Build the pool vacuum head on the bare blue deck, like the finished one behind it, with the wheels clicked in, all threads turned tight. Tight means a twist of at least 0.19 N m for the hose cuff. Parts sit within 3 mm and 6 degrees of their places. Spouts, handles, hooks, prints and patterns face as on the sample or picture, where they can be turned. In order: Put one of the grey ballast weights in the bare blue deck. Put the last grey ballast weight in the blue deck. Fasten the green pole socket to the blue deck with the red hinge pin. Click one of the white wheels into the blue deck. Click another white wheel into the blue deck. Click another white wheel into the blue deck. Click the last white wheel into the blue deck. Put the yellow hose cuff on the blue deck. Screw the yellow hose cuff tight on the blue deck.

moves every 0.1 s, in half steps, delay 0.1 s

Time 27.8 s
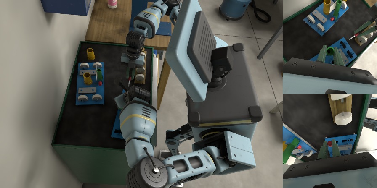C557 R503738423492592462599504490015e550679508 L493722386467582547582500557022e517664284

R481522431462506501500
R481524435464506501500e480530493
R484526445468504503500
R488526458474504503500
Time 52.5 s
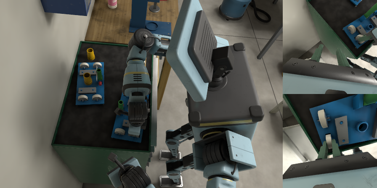C557 R512745353500600500516500599015e513675428 L492728311466582546582502558044e566690232

R500524500
R500524500
R500532500
hold
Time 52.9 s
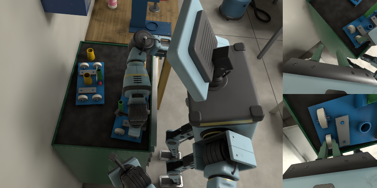C557 R512748352499600501516499599015e513676427 L492728311466582546582502558044e566690232

R500532502
hold
hold
R500514502
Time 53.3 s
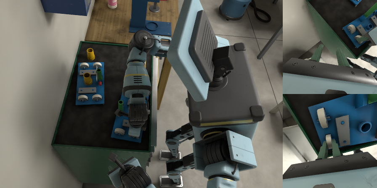C557 R512748352499600500516500599015e513676427 L492728311466582546582502558044e566690232

R500498502500500498515
R500494504
hold
hold
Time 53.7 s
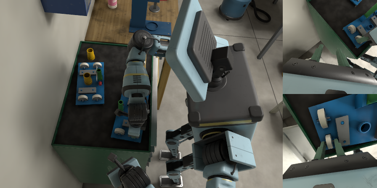C557 R511747353500600500516500599030e513676428 L492728311466582546582501558044e566690232

hold
hold
hold
hold
R500480500
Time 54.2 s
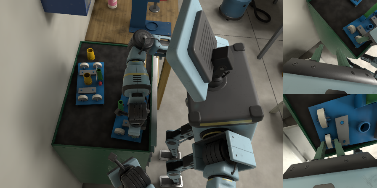C557 R512747353500600500516500599030e513676428 L492728311466582546582502558044e566690232

R500460504500500500512e506474508
R501454526500498500500e507466530
R504460552
R505468580500498500500
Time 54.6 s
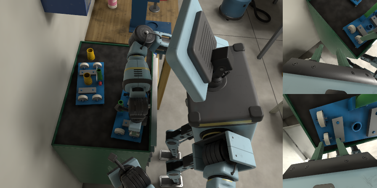C557 R512739356500600500516500599042e514672431 L492728311466582546582501558044e566690232

R508480598500496500500 L500502502500500498500
R508486604
R508490604500498498500 L500500500
R508492604502498498500e526494601
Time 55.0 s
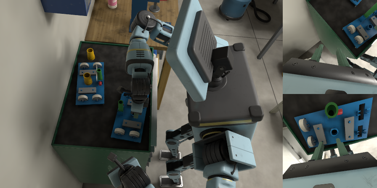C557 R513735377499600499514501599042e515669450 L492728311466582546582501558044e566690232

R508494604502496500500e532496599
R508496604e540504601
R506498604500498498500e546510600
R506498606500498498500
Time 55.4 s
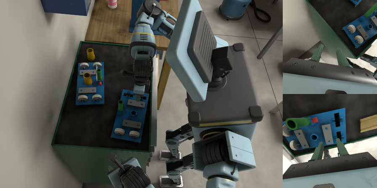C557 R515734399500600500511500599042e522669472 L492728311466582546582501558044e566690232

R508500606502496500500
R508500606502496500500
R508500604e575522585
R508502604500498500500e581524579
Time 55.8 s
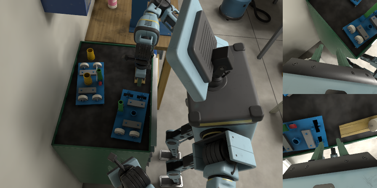C557 R516734419500600500509500600042e535673494 L492728311466582546582501558044e566690232

R508504604502496500500
R508504606
R506506606502498500500
R508508602
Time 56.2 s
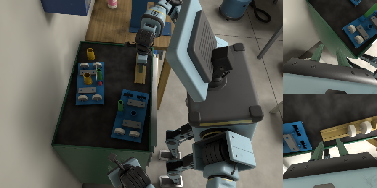C557 R518734441500600500507500600042e553680510 L492728311466582546582501558044e566690232

R508512594502498500500
R505514574
R502514552500498498500
R501510526
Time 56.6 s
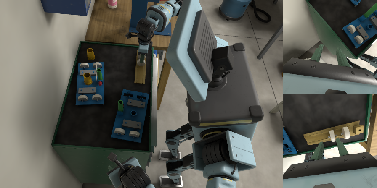C557 R519737461500600500506500600042e570688518 L492728311466582546582501558044e566690232

hold
hold
hold
R498516498
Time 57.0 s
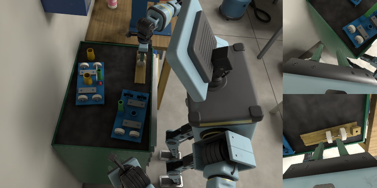C557 R520738464501600500505500600042e573690519 L492728311466582546582501558044e566690232

R498534498500498502500
R500542498
R500536500
R500520500
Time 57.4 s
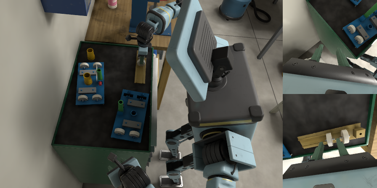C557 R519744464500600500504500600042e573691519 L492728311466582546582501558044e566690232

hold
hold
R500500500500500500460
R500500500500500500460
R500500500500500500460
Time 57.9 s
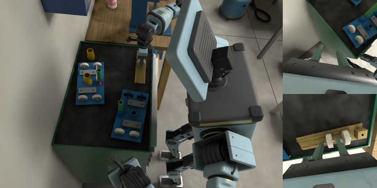C557 R519746463500600500504500600035e573692519 L492728311466582546582501558044e566690232

R500500500500500500472
hold
hold
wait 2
R500474500e498486498
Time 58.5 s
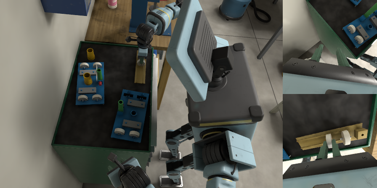C557 R519746463500600500504500600015e573692519 L492728311466582546582501558044e566690232

R498450496e494478496
R493442474500502500500e472472489
R486454451500504498500e445468480
R475466423500504500500e423460467
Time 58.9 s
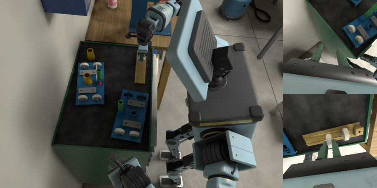C557 R519738461500600500505500600015e571688518 L492728311466582546582501558044e565690232

R468478403500506500500e408454454
R468490395500506500500e402456442
R470498395500506500500e405462434
R470502395498506500500e409472428
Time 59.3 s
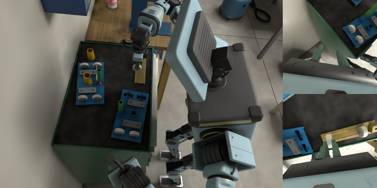C557 R512733440500600501509499600015e552679509 L492728311466582546582501558044e565690232

R468506395498506500500e415476421
R468512397498506500500e425482421
R472516405500506502500
R479520427500504502500
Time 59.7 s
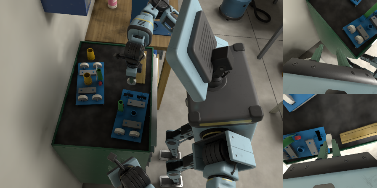C557 R505734418501600500514500599015e534673492 L492728311466582546582501558044e565690232

R486522451
R491514476498502500500
hold
R500500500
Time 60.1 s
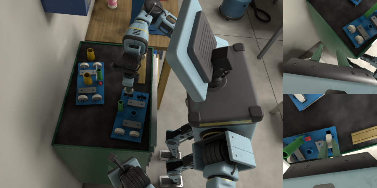C557 R503738409500600500516500599015e525674482 L492728311466582546582501558044e565690232

hold
hold
R500506500
R500512500502500500500
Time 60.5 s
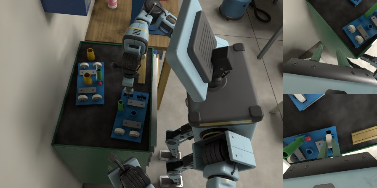C557 R503738409500600500516500599015e525674482 L492728311466582546582501558044e566690232

R500518498
R498520498
R500522500
R500522502
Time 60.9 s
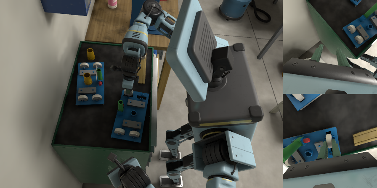C557 R503742408500600501516499599015e524676481 L492728311466582546582501558044e566690232

R500514502
hold
hold
R500510500
R500520500
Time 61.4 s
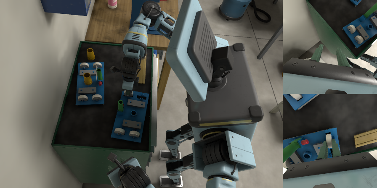C557 R503744408500600501516499599015e524677481 L492728311466582546582501558044e566690232

R500524500e496508496
R500522500e498502498
R500526500
R500532500
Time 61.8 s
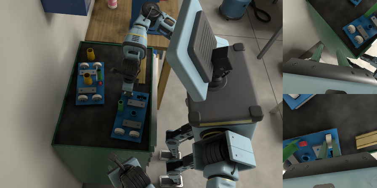C557 R503747408500600500516500599015e524678481 L492727311466582546582501558044e566690232

R500534500
hold
hold
hold
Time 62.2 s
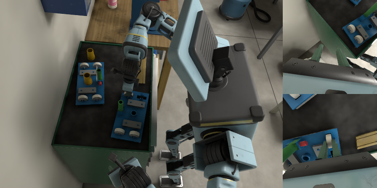C557 R503747408499600500516500599015e524678481 L492728311466582546582501558044e565690232

R500516502
R500500502500500498515
R500496502
hold
